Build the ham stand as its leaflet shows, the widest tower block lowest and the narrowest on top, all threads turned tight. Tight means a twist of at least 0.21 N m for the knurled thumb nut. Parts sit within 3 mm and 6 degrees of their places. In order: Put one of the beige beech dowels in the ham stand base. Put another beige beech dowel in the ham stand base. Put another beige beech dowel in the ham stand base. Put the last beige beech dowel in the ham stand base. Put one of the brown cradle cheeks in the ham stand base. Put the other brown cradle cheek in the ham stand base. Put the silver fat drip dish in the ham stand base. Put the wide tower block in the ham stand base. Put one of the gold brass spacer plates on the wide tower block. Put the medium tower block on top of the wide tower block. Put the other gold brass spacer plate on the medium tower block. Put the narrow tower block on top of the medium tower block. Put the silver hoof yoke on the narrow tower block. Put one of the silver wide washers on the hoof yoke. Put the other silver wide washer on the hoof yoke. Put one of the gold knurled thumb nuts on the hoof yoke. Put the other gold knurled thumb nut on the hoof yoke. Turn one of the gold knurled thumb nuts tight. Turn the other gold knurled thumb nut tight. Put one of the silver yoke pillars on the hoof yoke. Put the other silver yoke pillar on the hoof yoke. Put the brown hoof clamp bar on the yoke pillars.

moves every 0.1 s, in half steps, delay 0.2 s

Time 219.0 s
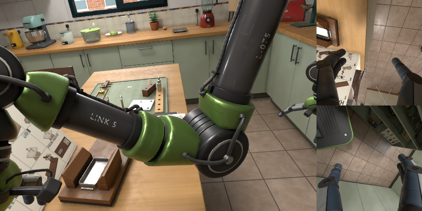C529 R620634428475591534446458573126t500425646i512574647m488574647e673542359 L436576301480597515498515401108t500563646i512438647m488438647e516566333

L407490645541482524500
L414488649542480520500
L422486656543480516500
L429484659544478512500
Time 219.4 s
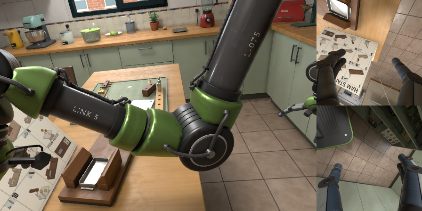C529 R620634428475591534446458573126t500425646i512574647m488574647e673542359 L419575323465589531503534406108t500563646i512438647m488438647e511565336

L436484663545478508500
L444484665546476504500
L454484668547474500500
L462486670548474496500
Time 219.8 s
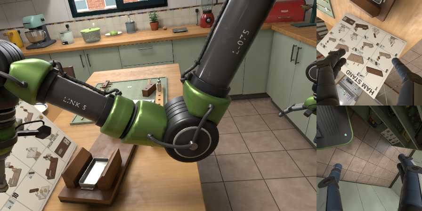C529 R620634428475591534446458573126t500425646i512574647m488574647e673542359 L409574343456579543509551415108t500563646i512438647m488438647e506563341

L472486673546472490500
L481486673544472485500
L493490675543472480500
L502492675543472475500
